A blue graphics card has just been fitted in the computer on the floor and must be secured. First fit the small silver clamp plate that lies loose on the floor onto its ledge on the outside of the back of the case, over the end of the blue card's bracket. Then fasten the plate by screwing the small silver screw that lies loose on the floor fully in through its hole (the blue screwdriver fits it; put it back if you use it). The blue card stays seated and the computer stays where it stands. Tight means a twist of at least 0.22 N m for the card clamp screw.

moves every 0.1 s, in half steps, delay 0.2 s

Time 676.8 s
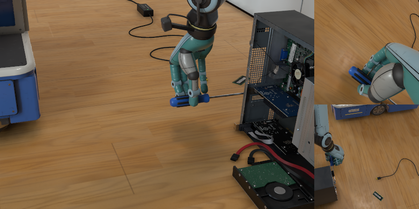C529 R523621479515594470463533587019t518538648i526575649m504574649r485571645l467571630e483459472

R504498500511500502500
hold
hold
hold
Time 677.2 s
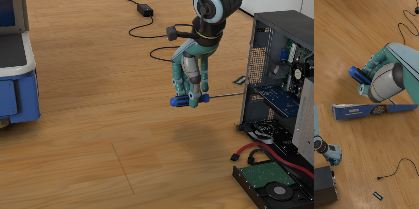C529 R523621479511598482463521590019t518538648i526575649m504574649r485571645l467571630e482462468

R505498496514500504500
R506498494528500508500
R506498490539500512500
R506498490544500513500
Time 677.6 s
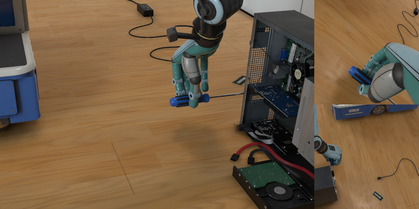C529 R523621479510598485462518591019t518538648i526575649m504574649r485571645l467571630e481464465

R505498491534500509500
hold
R504498498
hold
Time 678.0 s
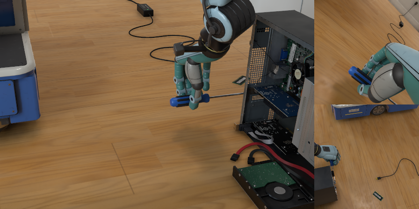C529 R523621479504600505462497592019t518538648i526575649m504574649r485571645l467571630e478474458

hold
hold
hold
hold
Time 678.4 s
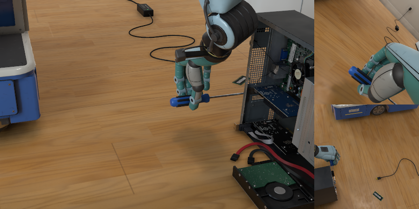C529 R523621479504600507462495592019t518538648i526575649m504574649r485571645l467571630e477475458

Re493504503
hold
Re483510504
Re481514505
Re475518506
Rt499513496i499493498r500498499e474518505
